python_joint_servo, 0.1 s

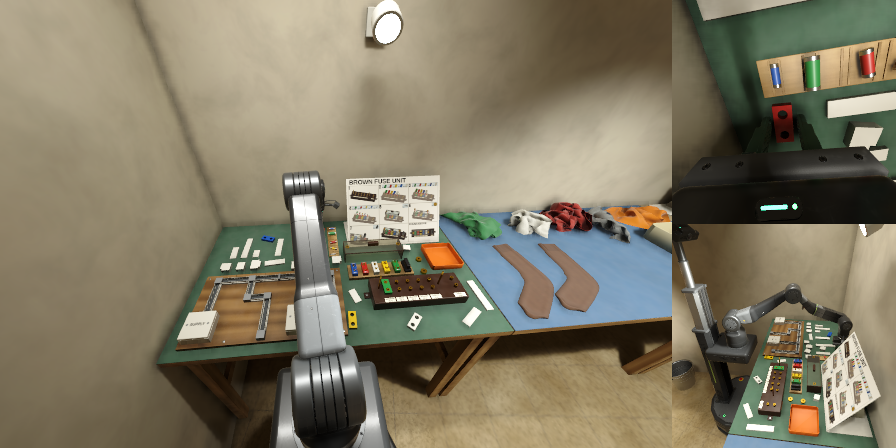R joints -7 72 38 0 70 99, 779 17 14, 0 0 -100, -100 5 0, 36. Torso joints 469. Base. Camera -80 -6 704, 79 -6 -61, -7 -100 0
arm.servo_j([-0.114, 1.256, 0.668, 0.002, 1.215, 1.730])
arm.gripper.move(0.036)
torso.move(0.469)
base.move(0.000, 0.000, 0.000)

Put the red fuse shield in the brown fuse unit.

arm.servo_j([-0.114, 1.256, 0.667, 0.001, 1.216, 1.730])
arm.gripper.move(0.020)
